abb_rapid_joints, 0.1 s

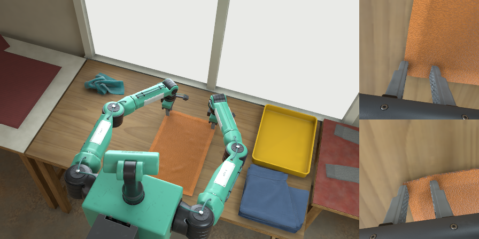R joints 78 11 -88 40 -97 81 -60, 790 -138 16, 0 0 -100, -100 -1 0, 32. L joints 81 9 -97 40 90 -78 -60, 788 129 16, 0 0 -100, -100 1 0, 32. Torso joints 609. Base. Camera -481 -323 1780, 56 17 -81, 33 -94 3
T_ROB_R: MoveAbsJ [78.3,10.5,-88.3,40.0,-97.0,80.7,-60.4], vmax, fine, tool0;
T_ROB_R: g_MoveTo 32.1;
T_ROB_L: MoveAbsJ [81.1,9.4,-96.8,39.7,90.4,-78.1,-59.7], vmax, fine, tool0;
T_ROB_L: g_MoveTo 32.4;
Set_torso [608.6];
Set_base [0.0,0.0,0.0];

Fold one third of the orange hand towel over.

T_ROB_R: MoveAbsJ [78.1,10.3,-88.3,39.5,-97.0,80.6,-60.8], vmax, fine, tool0;
T_ROB_L: MoveAbsJ [80.7,9.0,-96.7,38.8,90.4,-78.0,-60.2], vmax, fine, tool0;
Set_base [0.1,0.0,0.0];
